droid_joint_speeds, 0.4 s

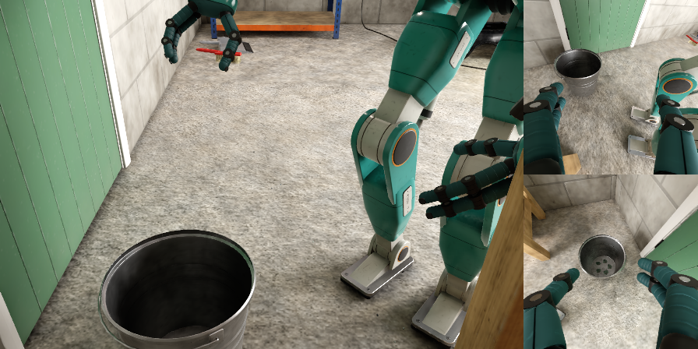R joints -6 41 -2 114 44 -37 69, 375 -329 607, 62 27 -74, 48 -87 9, 83, tips 0 -54 146, 12 46 147, -12 46 147. L joints 7 6 9 87 68 -79 -9, 287 123 522, 13 -84 -53, -97 -21 10, 126, tips 0 75 145, 12 -74 147, -12 -74 147. Torso joints 400. Camera 844 321 847, -59 -61 -52, -72 70 0

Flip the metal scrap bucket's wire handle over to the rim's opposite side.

[0.88, 0.09, -0.36, -0.41, -0.15, -0.53, -0.14, 0.57, 0.000, 0.026, 0.000, 0.000, -0.035, 0.000, 0.000, -0.035, 0.000, 0.00, 0.00, 0.00, 0.00, 0.00, 0.00, 0.00, 0.00, 0.000, 0.000, 0.000, 0.000, 0.000, 0.000, 0.000, 0.000, 0.000, 0.000]
